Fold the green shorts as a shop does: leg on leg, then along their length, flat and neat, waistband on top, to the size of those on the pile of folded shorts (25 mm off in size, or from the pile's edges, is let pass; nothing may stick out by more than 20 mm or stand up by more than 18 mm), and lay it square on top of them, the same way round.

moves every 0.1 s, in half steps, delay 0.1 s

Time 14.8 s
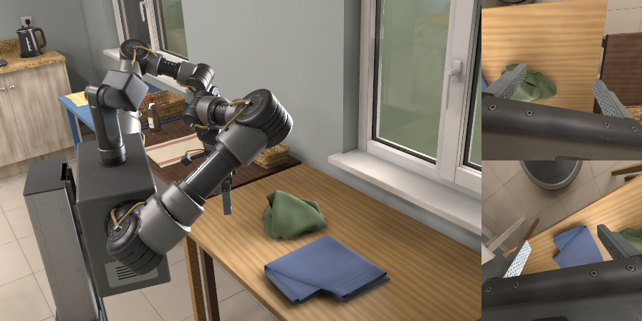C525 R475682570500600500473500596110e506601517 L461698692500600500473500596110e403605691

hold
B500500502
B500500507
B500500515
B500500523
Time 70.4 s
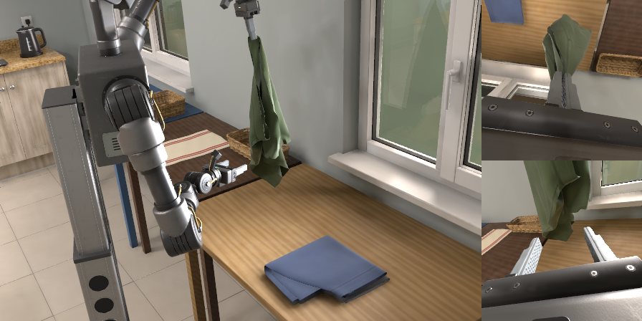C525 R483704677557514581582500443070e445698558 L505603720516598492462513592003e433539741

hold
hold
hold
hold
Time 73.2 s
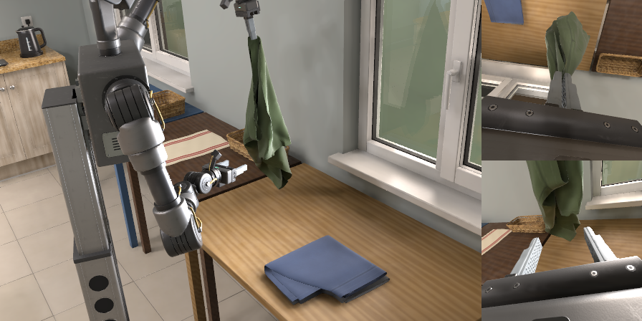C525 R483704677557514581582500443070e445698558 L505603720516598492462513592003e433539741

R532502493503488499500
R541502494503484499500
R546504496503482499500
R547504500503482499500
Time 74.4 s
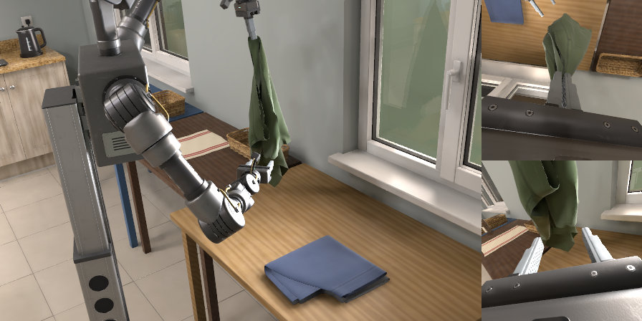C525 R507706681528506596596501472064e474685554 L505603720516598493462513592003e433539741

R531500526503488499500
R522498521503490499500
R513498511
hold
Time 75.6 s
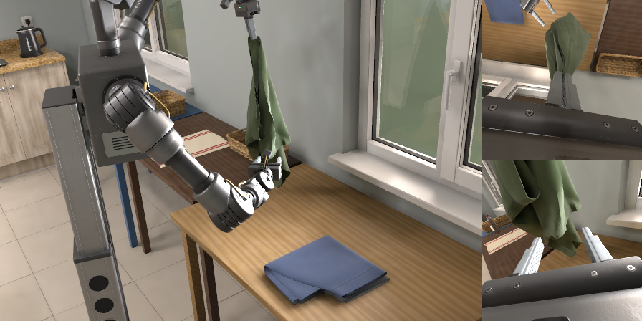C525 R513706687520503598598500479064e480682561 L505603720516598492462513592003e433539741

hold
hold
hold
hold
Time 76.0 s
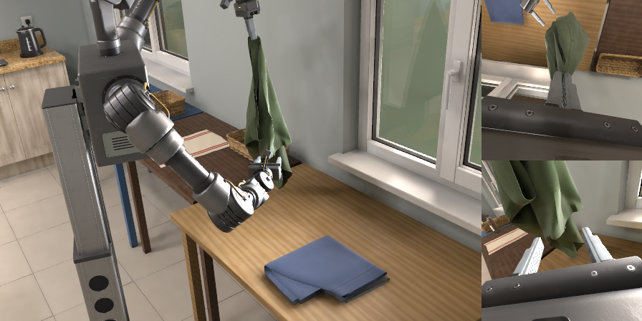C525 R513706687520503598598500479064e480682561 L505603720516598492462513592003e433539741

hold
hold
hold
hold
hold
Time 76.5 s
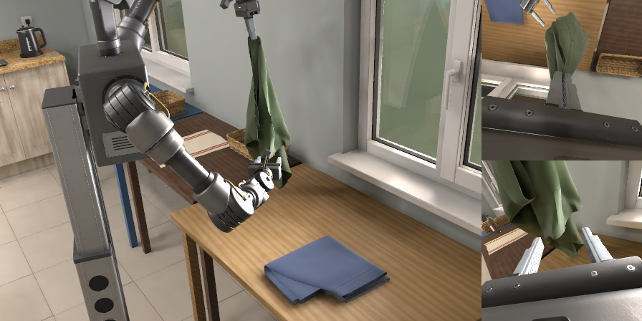C525 R513706686520503598598500479064e480682561 L505603720516598492462513592003e433539741

hold
hold
hold
hold
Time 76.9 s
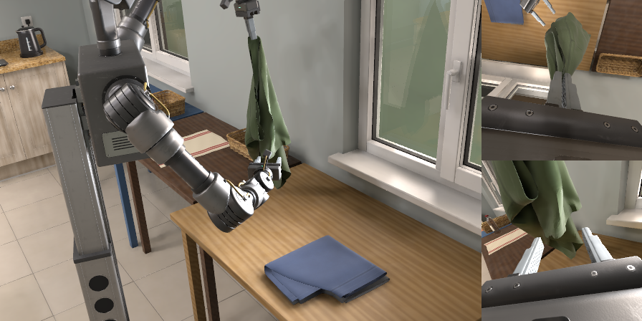C525 R513706686520503598598500479064e480682561 L505603720516598492462513592003e433539741

hold
hold
hold
hold
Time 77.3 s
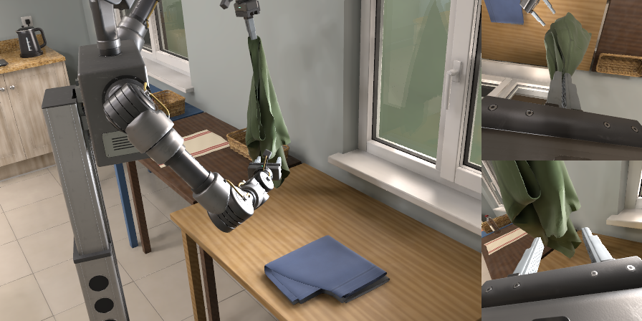C525 R513706687520503598598500479064e480682561 L505603720516598492462513592003e433539741

hold
hold
hold
hold
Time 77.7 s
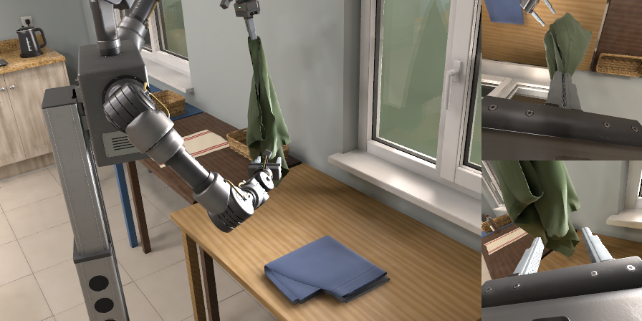C525 R513706687520503598598500479064e480682561 L505603720516598492462513592003e433539741

hold
hold
hold
hold
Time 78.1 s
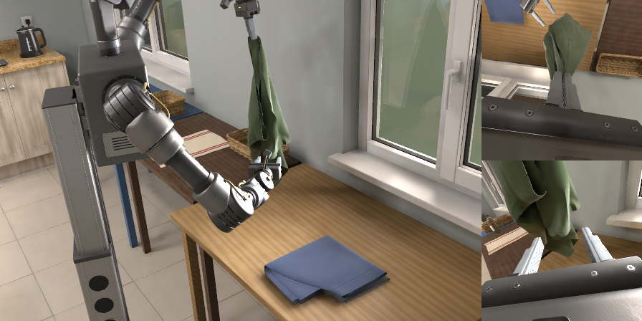C525 R513706687520503598598500479064e480682561 L505603720516598492462513592003e433539741

hold
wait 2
R501500509
R501498520
R502496530
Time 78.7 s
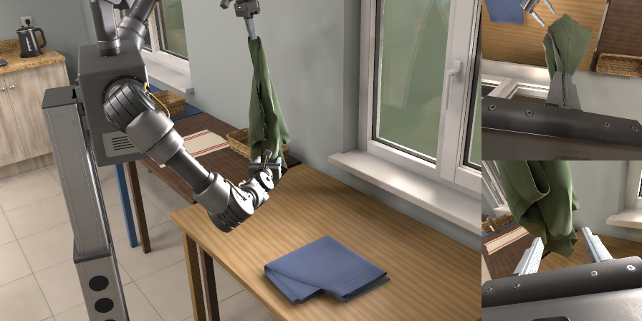C525 R513706687521503598598500479064e480682561 L505603720516598492462513592003e433539741

R503498537
R504496542
R504496542
R502496541
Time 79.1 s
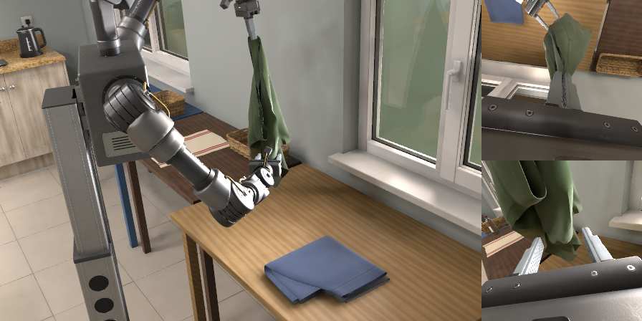C525 R513705694520503598598501480064e481682568 L505603720516598493462513592003e433539741

R502496541
R503496539
R505496540
R502496535
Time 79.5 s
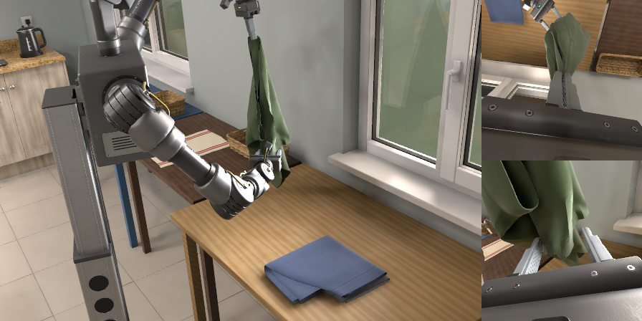C525 R514705702520503598598501480064e481681577 L505603720516598493462513592003e433539741

R503498527
R500500513
R501500504
hold
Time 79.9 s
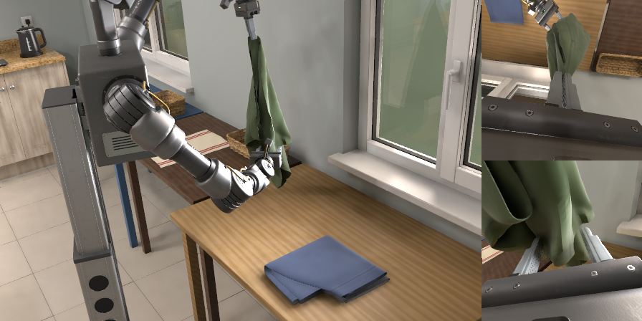C525 R514704708520503598598500480064e481680583 L505603720516598492462513592003e433539741

hold
hold
hold
hold
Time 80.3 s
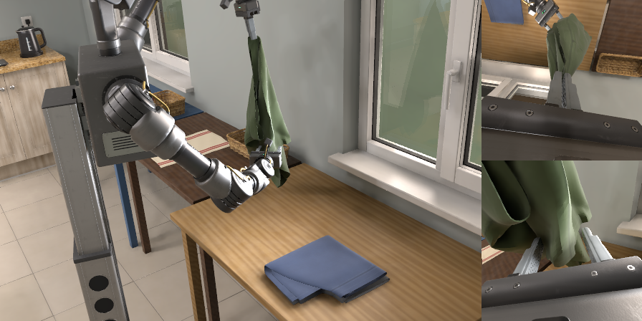C525 R515704708520503598598500480064e481680583 L505603720516598492462513592003e433539741

hold
hold
hold
R498498499500500500460
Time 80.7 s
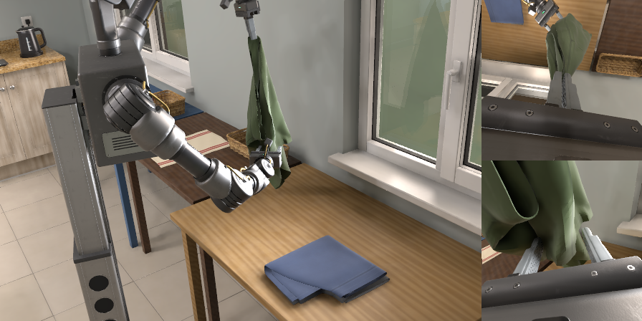C525 R515704708520503598598500479064e481680583 L505603720516598492462513592003e433539741

R498500499500500500460
R498500499500500500460
hold
R500498500500500500460
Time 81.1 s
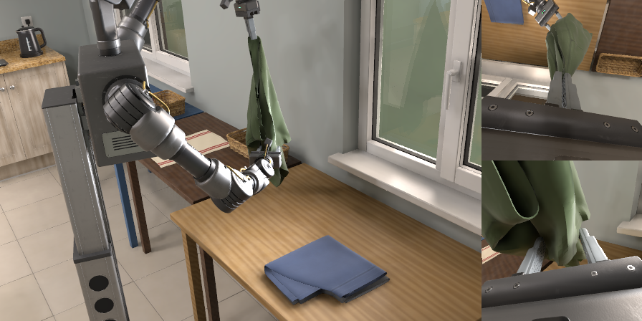C525 R514704708520504598598501479049e481680583 L505603720516598492462513592003e433539741

R500498500500500500490
R500498500500500500490
R498500499500500500494
R498500499500500500492
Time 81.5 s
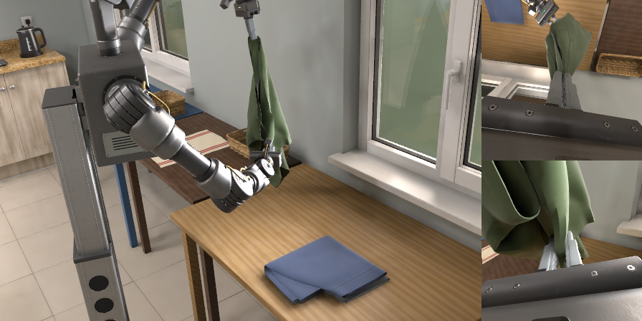C525 R514704708520504598598501479016e481680583 L505603720516598492462513592003e433539741

R501500498500500500490
R501500498501500498490
R501498498501500498490
R498500499500500500493
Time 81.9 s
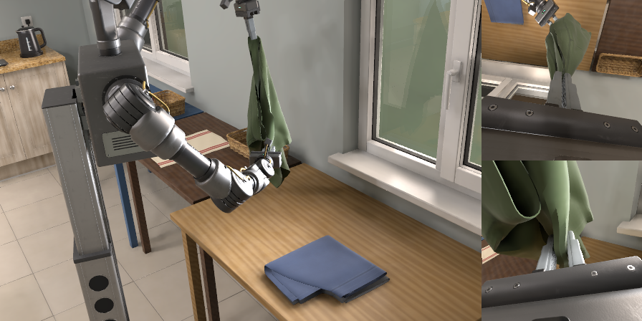C525 R515704708520503598598500479015e481680583 L505603720516598492462513592003e433539741

R500498500500500500493
R500500500500500500495
R500498500500500500495
R498500499
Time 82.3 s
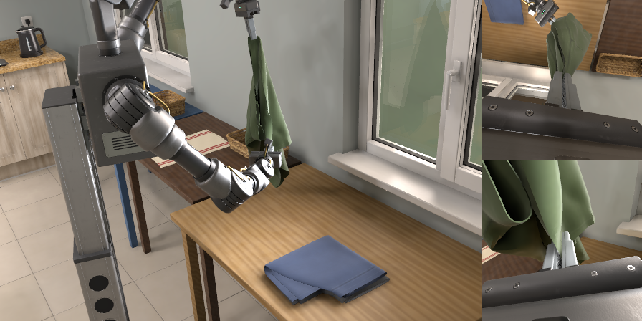C525 R515704708520503598598500480003e481680583 L505603720516598492462513592003e433539741

hold
hold
hold
hold
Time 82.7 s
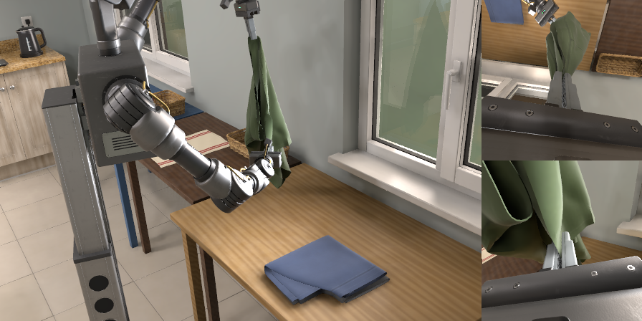C525 R514704708520503598598500480003e481680583 L505603720516598492462513592003e433539741

hold
hold
hold
hold
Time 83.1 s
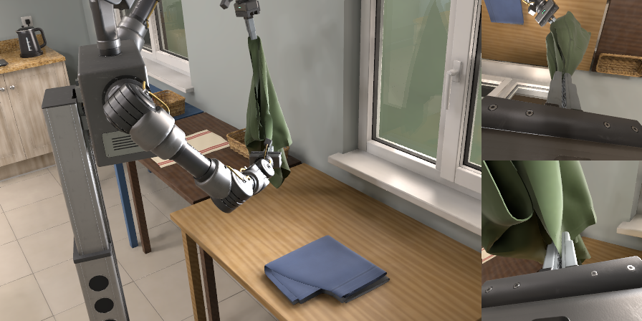C525 R514704708520503598598500480003e481680583 L505603720516598492462513592003e433539741

hold
hold
hold
hold
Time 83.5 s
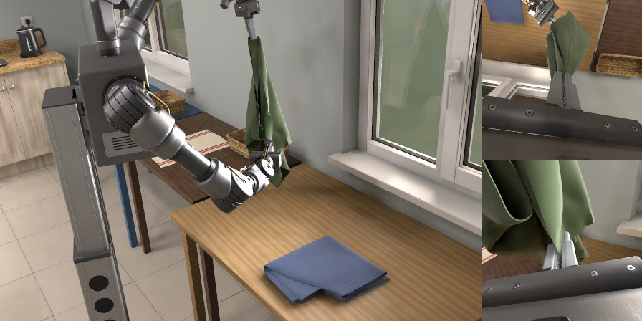C525 R514704708520503598598500479003e481680583 L505603720516598492462513592003e433539741

hold
hold
hold
hold
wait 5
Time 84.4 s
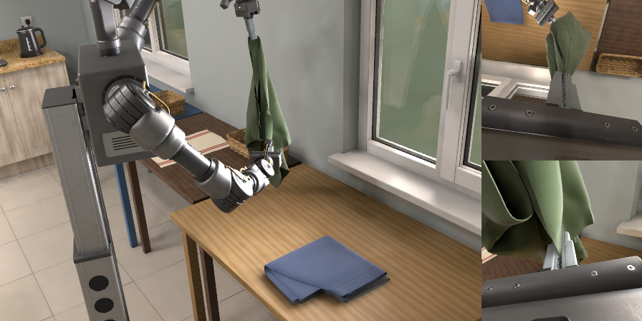C525 R514704708520503598598500480003e481680583 L505603720516598492462513592003e433539741

hold
hold
hold
hold
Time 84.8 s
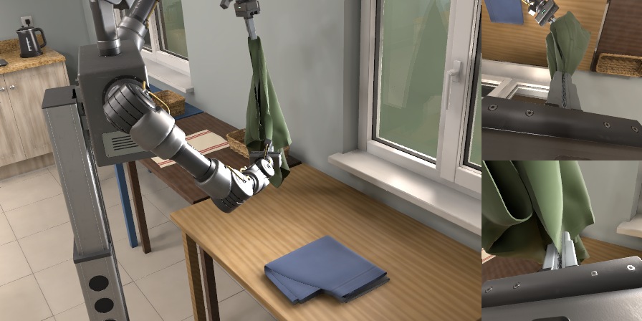C525 R514704708520503598598500480003e481680583 L505603720516598492462513592003e433539741

hold
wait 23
B500500504
B500500517
B500500535
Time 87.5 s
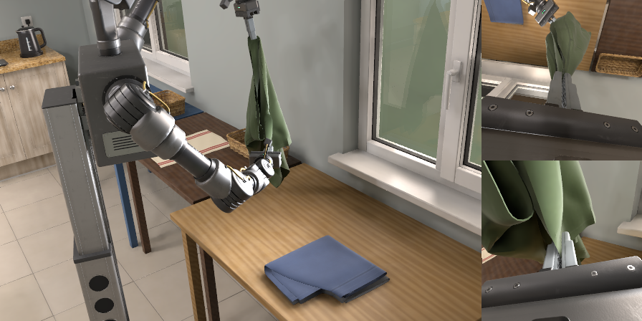C525 R514704708520503598598500480003e481680583 L505603721516598493461513591003e432539741

R496498505 L494498504 B500500551
B500500562
L491498507 B500500564
R497500501 L495496502 B500500562
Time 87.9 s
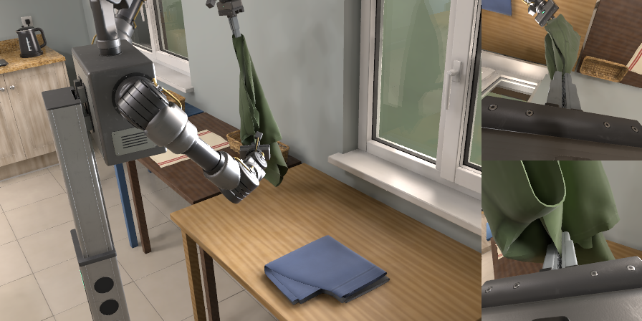C525 R496704730502504600600500498003e486680601 L485603740517598495446513583003e410539747

B500500554
B500500541
L505498493 B500500523
R504500495
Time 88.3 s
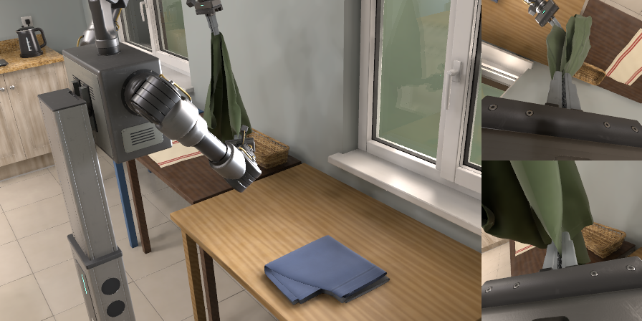C525 R482704742490503599599500510003e488680612 L470603751518598497436513576003e395539749

L506498496
L506498496
R501498498
hold
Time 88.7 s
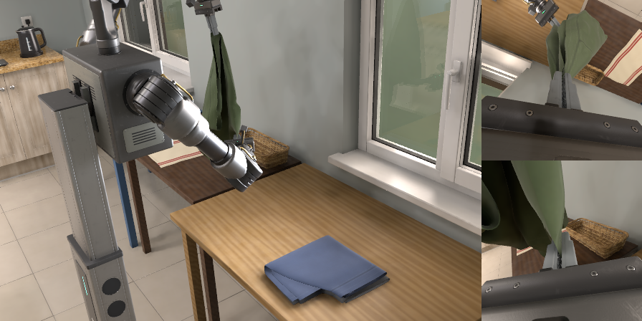C525 R482704742489503599599500511003e488680613 L470603751517598498436513575003e394539749

hold
hold
hold
hold
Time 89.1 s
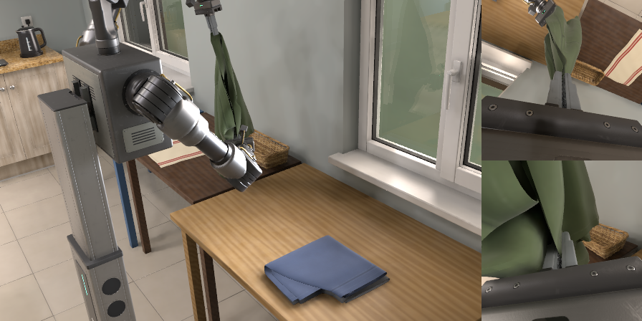C525 R482704742489503599599500511003e489680613 L470603751518598498436513575003e394539749

hold
hold
hold
hold
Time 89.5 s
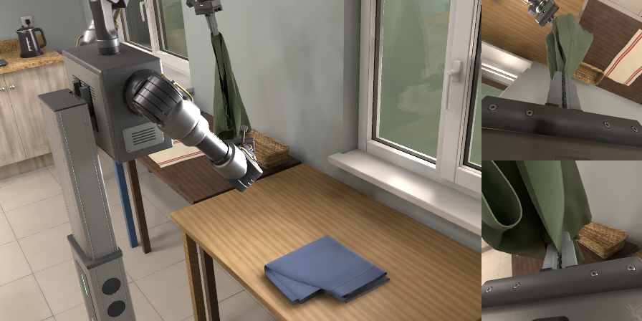C525 R482704742489503599599500511003e489680613 L470603751517598498436513575003e394539749

hold
hold
hold
hold
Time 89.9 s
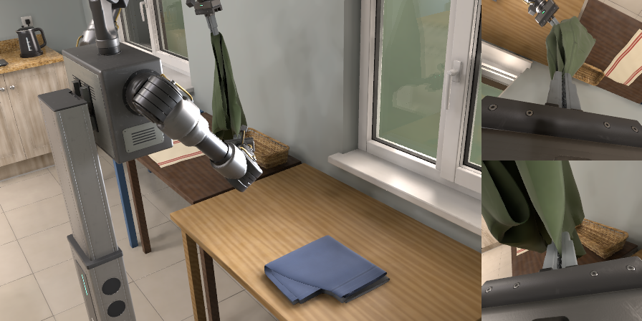C525 R482704742489503599599500511003e489680613 L470603751517598498436513575003e394539749

hold
hold
hold
hold
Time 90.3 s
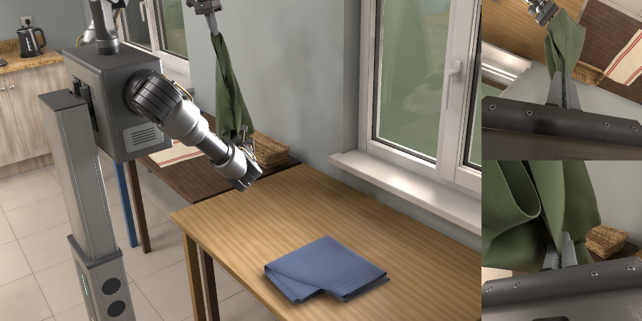C525 R482704742489503599599500511003e489680613 L470603751518598498436513575003e394539749

hold
hold
hold
hold
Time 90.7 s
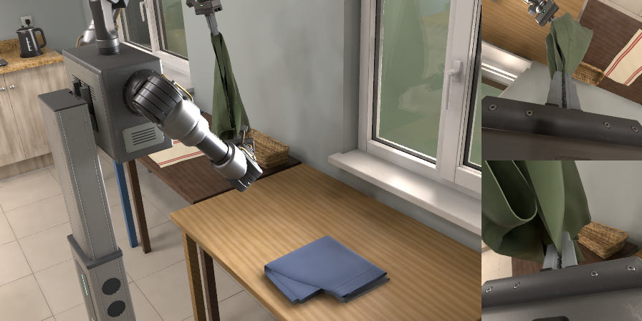C525 R482704742489503599599500511003e489680613 L470603751517598498436513575003e394539749

hold
hold
hold
hold
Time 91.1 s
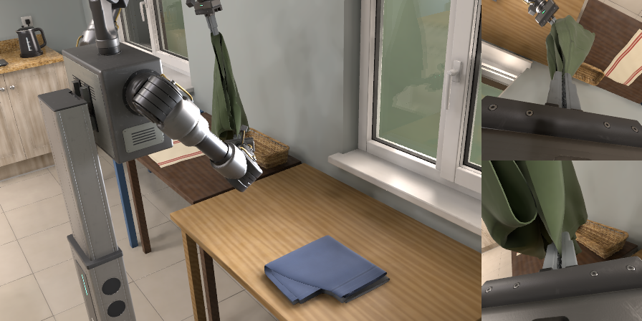C525 R482704742489503599599500511003e489680613 L470603751517598498436513575003e394539749

hold
hold
hold
hold
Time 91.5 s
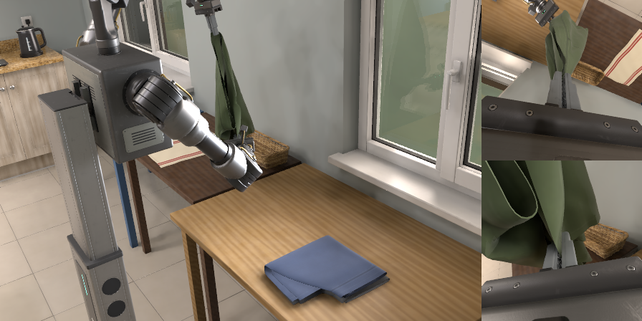C525 R482704742489503599599500511003e489680613 L470603751517598498436513575003e394539749

hold
hold
hold
hold
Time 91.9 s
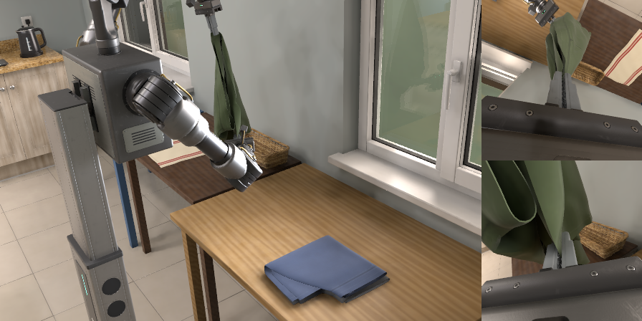C525 R482704742489503599599500511003e489680613 L470603751517598498436513575003e394539749

hold
hold
hold
hold
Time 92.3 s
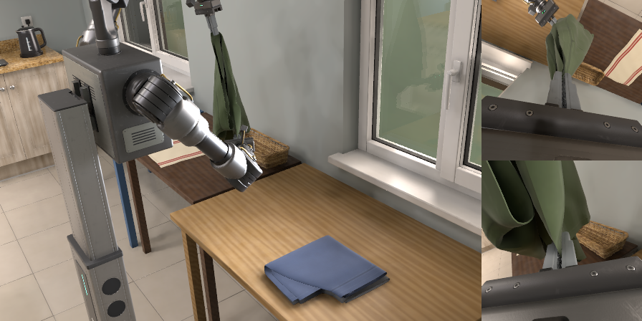C525 R482704742489503599599500511003e489680613 L470603751517598498436513575003e394539749

hold
hold
R501498492498498499500 L499498497500502500500
R504498482496498499500 L499498497502506501500
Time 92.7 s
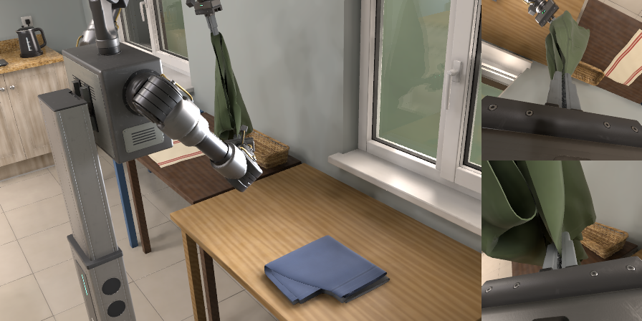C525 R482704742489504599599500511003e489680613 L470603751517598498436513575003e394539749

R508496471494496498500 L499498497502510501500
R512494462492494499500 L498498495502514501500
R516490450488492498500 L498498493502516501500
R517488442486492497500 L496498492504520501500
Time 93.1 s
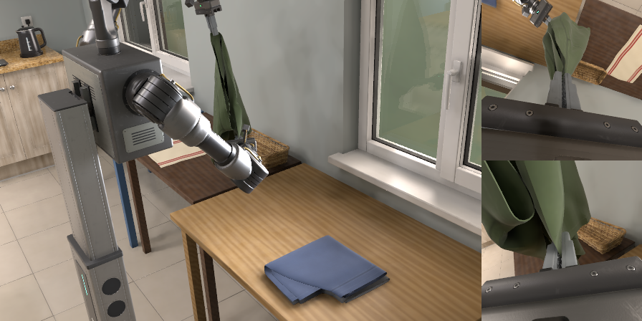C525 R484703736487508599599500513003e493679608 L470603750517599497441512580003e395539748

R519486437484490496500 L496500492506524502500
R520482433482490496500 L495500492506526502500
R522478427481488495500 L493502491506528502500
R523476425481488495500 L493504491504530501500
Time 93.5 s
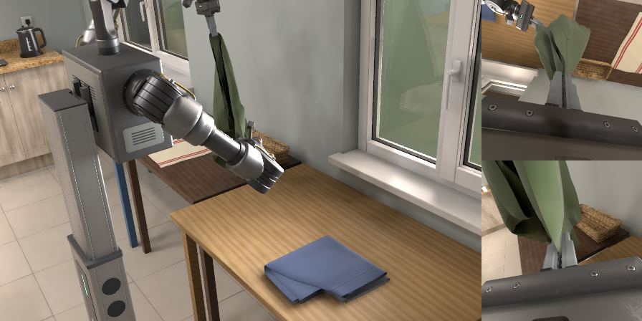C525 R488701724481520596598499519003e504673597 L469603749515599498455509589003e395538747

R523472425479486494500 L493504491504530501500
R523468425479486494500 L492504493505530504500
R522466427479486494500 L493504491505532504500
R522464427478486496500 L491506488505532504500e498490489
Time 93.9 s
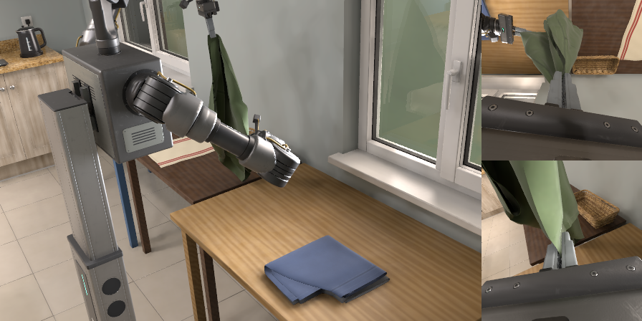C525 R493695709474534591596498528003e515663585 L468604748512599498474505596003e395537747

R521462431478486496500 L491506488506532502500e495490490
R520460433479486494500 L491506490506530502500e496492492
R518458434477488492500 L491506490504530501500e497496497
R520454435476490489500 L491508488504528501500e496496499
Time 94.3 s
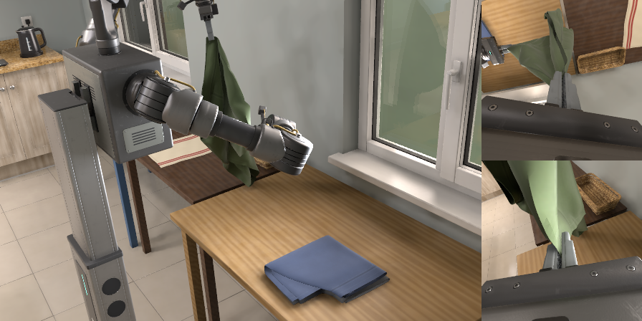C525 R497687694468549581593499537003e526646575 L466606745510600499497501600003e395535745

R522448435476490489500 L490510488504528501500e496498499
R522444435476490489500 L488512487503526503500e496498499
R522438434476490489500 L488514485503526503500e496500501
R522432435476492489500 L488516485503528503500e497500501
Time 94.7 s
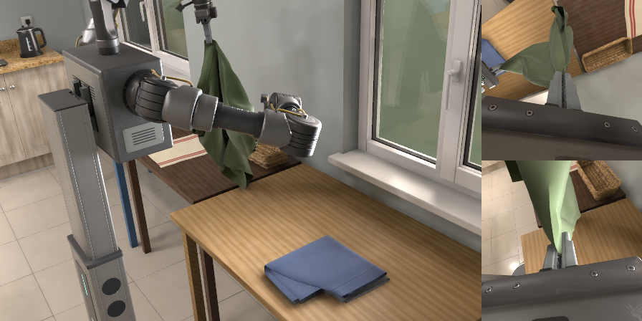C525 R501676681468563571591498542003e531630570 L464609743508600500515499599003e394535744

R522430440476492489500 L488516485502528501500
R519428443476490489500 L488518487502528501500
R517428449476490489500 L488518487504526501500e503512514
R515428452476490491500 L490518488503526503500
